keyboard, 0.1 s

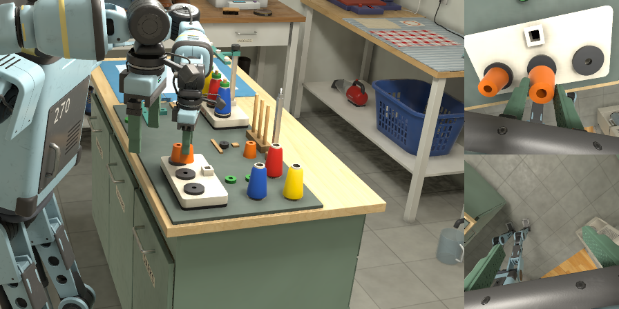R -121 504 1143, 0 100 0, -17 0 -99, 110. L -64 798 1733, 0 100 0, -9 0 -100, 34. Base. Camera 936, 3 42 91, 100 -8 0

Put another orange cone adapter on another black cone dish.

L> f11 x34
